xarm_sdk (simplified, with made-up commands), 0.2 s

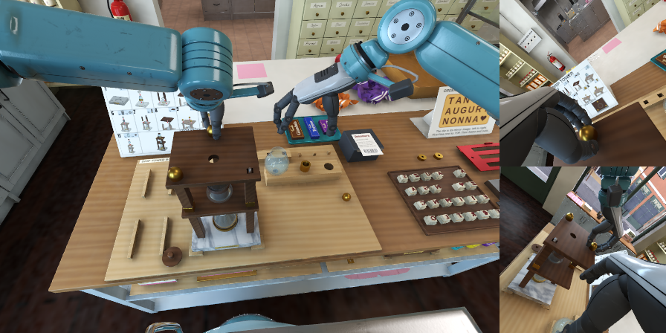R 466 -160 1122, 0 1 -100, 26 97 0, 90, tips 15 -7 124, 23 96 127, 7 100 125. L 502 36 1107, 2 0 -100, -96 -29 -2, 24, tips 15 -27 124, 24 -65 125, 6 -66 125. Base. Camera 120 -8 1437, 63 -6 -78, -10 -100 0
right.set_servo_cartesian([466.2, -160.1, 1121.6, 179.8, -0.3, 164.9])
right.set_gripper_position(797)
right.move_thumb(14.7, -6.8, 124.0)
right.move_index(23.2, 96.5, 127.0)
right.move_middle(6.7, 99.9, 125.0)
left.set_servo_cartesian([502.5, 36.2, 1106.7, -178.7, -0.1, -73.1])
left.set_gripper_position(210)
left.move_thumb(15.2, -26.7, 123.7)
left.move_index(23.7, -65.0, 125.1)
left.move_middle(6.5, -65.8, 125.2)
base.move(0.0, 0.0, 0.0)

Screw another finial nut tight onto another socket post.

right.set_servo_cartesian([465.9, -159.4, 1121.9, 179.8, -0.2, 164.9])
right.set_gripper_position(800)
right.move_thumb(14.8, -6.3, 124.3)
right.move_index(24.3, 100.2, 125.1)
right.move_middle(6.7, 99.7, 125.0)
left.set_servo_cartesian([501.6, 37.3, 1105.7, -178.5, 0.3, -92.1])
left.set_gripper_position(183)
left.move_thumb(15.2, -29.7, 124.7)
left.move_index(23.7, -62.8, 125.1)
left.move_middle(6.4, -67.7, 125.1)
base.move(-0.1, 0.0, 0.0)
